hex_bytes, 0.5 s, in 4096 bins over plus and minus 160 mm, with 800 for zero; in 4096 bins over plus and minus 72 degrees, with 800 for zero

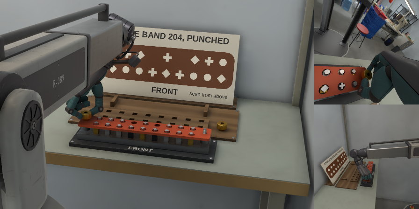R -160 557 1162, 0 100 0, -74 0 -67, 6, tips 18 29 104, 18 65 105, 6 35 83, -8 30 76, -18 31 68. Base. Camera 604, 1 41 91, 100 -3 0

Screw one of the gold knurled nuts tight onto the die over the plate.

8017E580B808804C0BFFF80381D7FD8057F27FD80F7E67AA8047EC7B580A7EF7AA800800800
